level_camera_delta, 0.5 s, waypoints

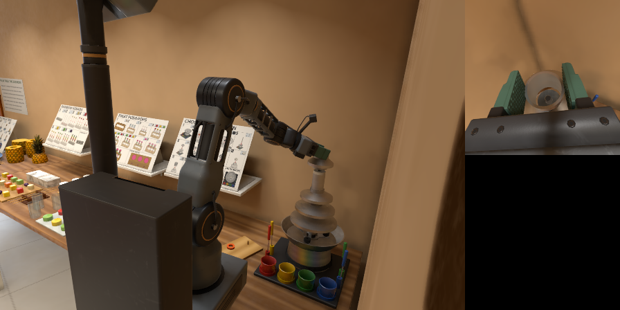R 334 264 979, 94 34 6, 6 0 -100, 50. Base. Camera 727, 1 28 96, 100 -4 0

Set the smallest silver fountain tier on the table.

R440500550500490499490 B500500500
